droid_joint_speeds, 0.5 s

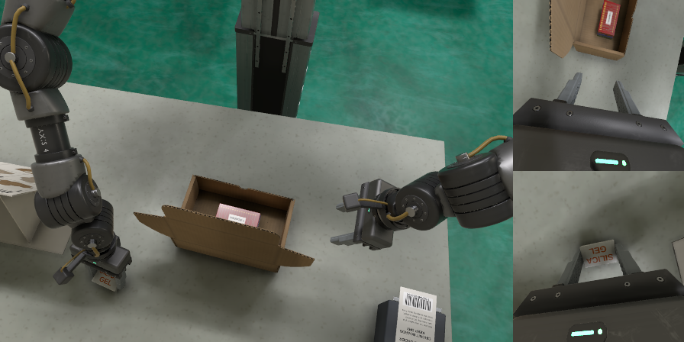R joints 56 14 -99 43 -39 -21 123, 620 -228 18, 30 -5 -95, -16 -99 0, 59. L joints 66 50 -96 105 -50 -3 46, 443 233 196, -1 -44 -90, -100 2 0, 58. Torso joints 940. Base. Camera 721 106 943, -42 -7 -90, -22 97 3

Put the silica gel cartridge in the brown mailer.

[0.09, 0.13, 0.04, 0.33, -0.14, -0.13, 0.13, 0.55, 0.00, 0.00, 0.00, 0.01, 0.00, 0.00, 0.01, 0.47, -0.002, 0.000, 0.000, 0.000]
